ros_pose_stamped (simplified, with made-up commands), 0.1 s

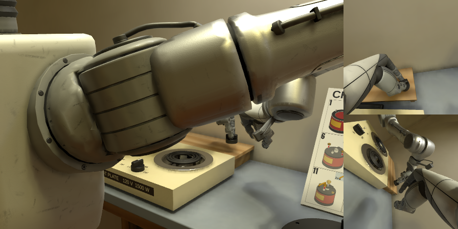R 606 -130 149, 56 11 -82, 30 90 33, 14, tips 15 29 134, 16 72 135, 6 47 80, -11 44 71. L 727 16 108, 9 -25 -96, -94 -33 -1, 0, tips 17 -39 134, 17 -60 136, 7 -47 73, -10 -44 65. Base. Camera -159 -488 412, 75 62 -23, 64 -77 -2
right_pose: {position: {x: 0.6059, y: -0.1295, z: 0.1493}, orientation: {x: 0.195, y: 0.934, z: 0.118, w: 0.276}}
right_gripper: {position: 0.0139}
right_thumb: {thumb_x: 0.0151, thumb_y: 0.0293, thumb_z: 0.1343}
right_index: {index_x: 0.0164, index_y: 0.0721, index_z: 0.1350}
right_middle: {middle_x: 0.0063, middle_y: 0.0467, middle_z: 0.0797}
right_ring: {ring_x: -0.0108, ring_y: 0.0439, ring_z: 0.0708}
left_pose: {position: {x: 0.7273, y: 0.0165, z: 0.1083}, orientation: {x: 0.807, y: -0.575, z: 0.110, w: 0.075}}
left_gripper: {position: 0.0000}
left_thumb: {thumb_x: 0.0166, thumb_y: -0.0386, thumb_z: 0.1337}
left_index: {index_x: 0.0174, index_y: -0.0599, index_z: 0.1357}
left_middle: {middle_x: 0.0072, middle_y: -0.0468, middle_z: 0.0734}
left_ring: {ring_x: -0.0103, ring_y: -0.0435, ring_z: 0.0650}
base: {forward: 0.0000, left: 0.0000, turn_left: 0.000}

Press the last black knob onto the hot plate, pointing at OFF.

right_pose: {position: {x: 0.6060, y: -0.1295, z: 0.1492}, orientation: {x: 0.195, y: 0.934, z: 0.118, w: 0.276}}
right_gripper: {position: 0.0137}
right_thumb: {thumb_x: 0.0147, thumb_y: 0.0295, thumb_z: 0.1343}
right_index: {index_x: 0.0168, index_y: 0.0723, index_z: 0.1349}
right_middle: {middle_x: 0.0062, middle_y: 0.0469, middle_z: 0.0800}
right_ring: {ring_x: -0.0108, ring_y: 0.0437, ring_z: 0.0702}
left_pose: {position: {x: 0.7274, y: 0.0166, z: 0.1144}, orientation: {x: 0.807, y: -0.575, z: 0.110, w: 0.075}}
left_gripper: {position: 0.0001}
left_thumb: {thumb_x: 0.0206, thumb_y: -0.0752, thumb_z: 0.1156}
left_index: {index_x: 0.0255, index_y: -0.0224, index_z: 0.1144}
left_middle: {middle_x: 0.0071, middle_y: -0.0468, middle_z: 0.0712}
left_ring: {ring_x: -0.0103, ring_y: -0.0445, ring_z: 0.0619}
base: {forward: 0.0001, left: -0.0001, turn_left: 0.000}
